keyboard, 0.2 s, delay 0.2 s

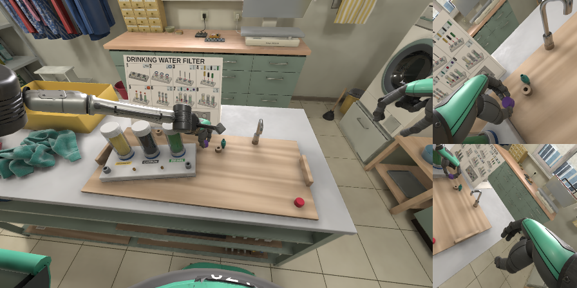R 428 263 309, -1 100 2, -39 -2 92, 44, tips 15 17 124, 24 76 125, 7 76 126, -10 40 66, -21 39 60. L -48 473 446, 0 100 0, -29 0 -96, 20, tips 15 -31 124, 24 -66 125, 6 -66 125, -10 -41 57, -22 -41 52. Base. Head 7 45. Camera 1394, 0 74 68, 100 1 0

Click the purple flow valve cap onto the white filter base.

L> a5 r40 s12 q2 x15 ring -1 -1 -1
